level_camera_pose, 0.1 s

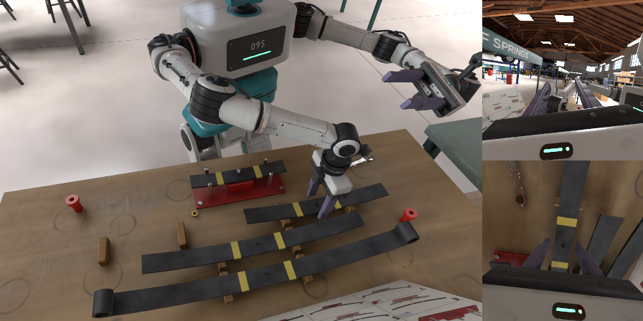R 241 703 456, 0 100 0, 24 0 -97, 66. L 344 351 514, -88 -25 -41, -34 -27 90, 62. Base. Camera 743, 2 75 66, 100 -3 0
R560676364500600500524500403066 L586588378412475459466473590062 B500500500

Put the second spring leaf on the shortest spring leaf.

R560676364500600500524500403026 L586588379
